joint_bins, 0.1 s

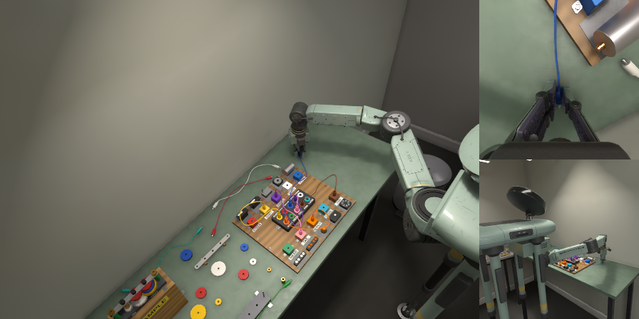R joints 52 105 -100 76 -73 85 62, 815 -149 20, 0 0 -100, 64 77 0, 12. Torso joints 583. Base. Camera 208 680 1129, 53 -42 -73, -72 -68 -14

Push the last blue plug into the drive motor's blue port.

128 132 131 126 131 132 127 20 128 128 128 128
